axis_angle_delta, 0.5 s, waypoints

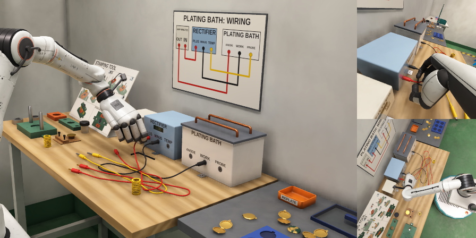R 668 155 838, 37 -1 -93, -3 -100 0, 9, tips 25 44 155, 25 90 156, 9 60 102, -14 58 90, -31 55 81. Base. Camera -134 -1063 1323, 61 75 -26, 78 -63 2

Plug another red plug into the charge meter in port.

position: -0.7 0.1 0.3; rotation: 0.47 0.44 -0.77 0.1; gripper: 1.2; thumb: -0.1 -0.1 -0.1; index: 0.0 0.0 0.0; middle: -0.1 0.2 0.3; ring: 0.0 -0.1 0.4; little: 0.1 0.0 0.3
